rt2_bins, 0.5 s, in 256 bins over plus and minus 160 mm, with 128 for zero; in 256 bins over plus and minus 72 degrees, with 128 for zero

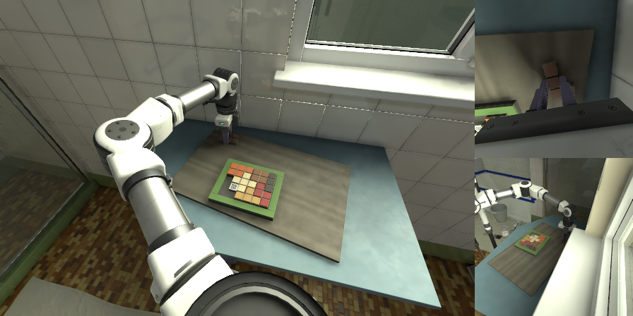R 821 180 34, -1 0 -100, 100 -3 -1, 23. Base. Camera 248 17 555, 67 15 -73, 21 -98 0

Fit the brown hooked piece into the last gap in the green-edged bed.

0 116 125 163 128 128 116 221 128 128 128
